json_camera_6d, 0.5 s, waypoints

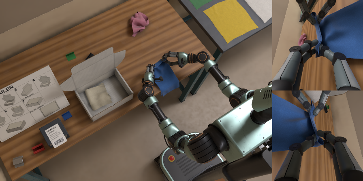R 170 -189 1799, -93 -1 37, -24 -74 -63, 0, tips 0 -6 146, 12 6 147, -12 6 148. L 98 -138 1782, 20 -68 71, 25 74 63, 0, tips 0 6 147, 12 -6 148, -12 -5 148. Base. Camera 2476, 6 -37 -93
{"right": {"position": [0.170, -0.189, 1.799], "rotation": [-0.273, 0.677, -0.683, -0.244, -0.736, -0.632], "gripper": 0.000, "thumb": [0.000, -0.006, 0.146], "index": [0.012, 0.006, 0.147], "middle": [-0.012, 0.006, 0.148]}, "left": {"position": [0.098, -0.138, 1.782], "rotation": [0.949, -0.051, -0.310, 0.246, 0.736, 0.631], "gripper": 0.000, "thumb": [0.000, 0.006, 0.147], "index": [0.012, -0.006, 0.148], "middle": [-0.012, -0.005, 0.148]}, "base": [0.000, 0.000, 0.000]}

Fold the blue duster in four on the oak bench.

{"right": {"position": [0.160, -0.199, 1.811], "rotation": [-0.292, 0.661, -0.691, -0.255, -0.750, -0.610], "gripper": 0.000, "thumb": [0.000, 0.019, 0.132], "index": [0.012, -0.011, 0.138], "middle": [-0.012, -0.014, 0.137]}, "left": {"position": [0.087, -0.147, 1.795], "rotation": [0.946, -0.075, -0.314, 0.262, 0.747, 0.611], "gripper": 0.000, "thumb": [0.000, -0.019, 0.132], "index": [0.012, 0.012, 0.139], "middle": [-0.012, 0.015, 0.138]}, "base": [0.000, -0.001, 0.000]}
